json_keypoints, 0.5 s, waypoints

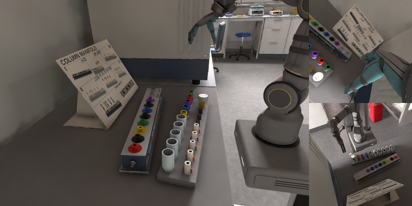R 326 -225 273, 0 0 -100, 100 0 0, 81, tips 13 -10 103, 18 89 104, 3 90 105. Base. Camera 333 674 431, 20 -87 -44, -98 -21 -4
{"arm": {"points": [326.2, -225.3, 392.6, 276.1, -225.4, 272.6, 376.7, -225.4, 272.7], "thumb": [12.6, -10.3, 103.3], "index": [17.8, 89.0, 104.3], "middle": [3.4, 89.6, 105.3]}, "base": [0.0, 0.0, 0.000]}

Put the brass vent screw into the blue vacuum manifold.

{"arm": {"points": [325.5, -224.9, 372.7, 275.3, -225.0, 252.7, 375.9, -225.0, 252.8], "index": [19.8, 89.0, 104.3], "middle": [4.4, 89.6, 105.3]}, "base": [-0.1, 0.0, 0.000]}
